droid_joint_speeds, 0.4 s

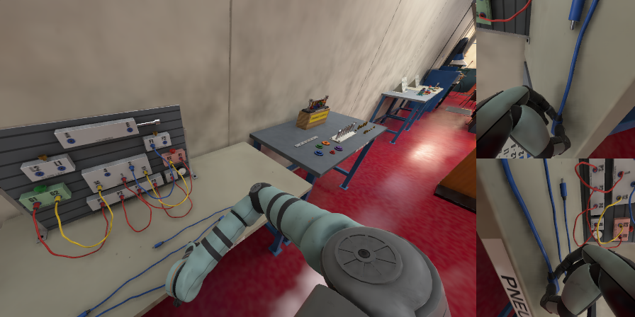R joints 62 32 -96 108 67 -132 134, 395 -149 9, 3 -57 -82, 100 4 1, 3, tips 15 27 90, 16 48 92, 5 36 58. L joints 12 42 -37 114 25 -113 77, 396 336 8, -9 57 -82, -99 -14 1, 3, tips 15 -28 90, 15 -49 91, 5 -37 60. Torso joints 291. Base. Head -38 31. Camera 106 -54 638, 64 -52 -57, -61 -79 5

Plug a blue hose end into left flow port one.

[0.28, 0.27, 0.03, 0.39, -0.15, 0.38, -0.62, 1.00, -0.001, -0.001, 0.001, -0.001, 0.002, 0.000, 0.000, 0.003, -0.005, 0.18, 0.24, -0.01, 0.37, 0.35, 0.10, -0.43, 1.00, -0.002, 0.005, 0.004, -0.002, -0.004, 0.004, 0.000, 0.000, -0.008, 0.001, 0.000, 0.000, 0.000, 0.00, 0.00]
